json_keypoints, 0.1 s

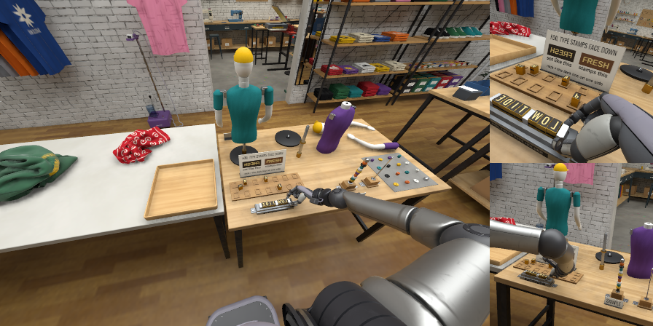R 440 -311 38, 5 61 -79, 100 -8 0, 11, tips 13 22 105, 13 54 105, 6 38 53, -8 36 47. Camera 127 -24 658, 67 -19 -72, -27 -96 0
{"arm": {"points": [434.5, -384.7, 132.8, 424.7, -309.9, 38.2, 455.8, -312.3, 38.2], "thumb": [13.5, 22.1, 104.8], "index": [13.1, 53.7, 105.0], "middle": [5.8, 38.2, 52.7], "ring": [-8.4, 35.8, 46.5]}}

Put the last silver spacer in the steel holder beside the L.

{"arm": {"points": [434.1, -384.7, 132.4, 420.5, -309.6, 37.8, 459.2, -312.7, 37.8], "thumb": [13.6, 17.8, 104.8], "index": [13.2, 61.7, 105.0], "middle": [5.8, 37.2, 56.7], "ring": [-8.4, 34.8, 50.5]}}
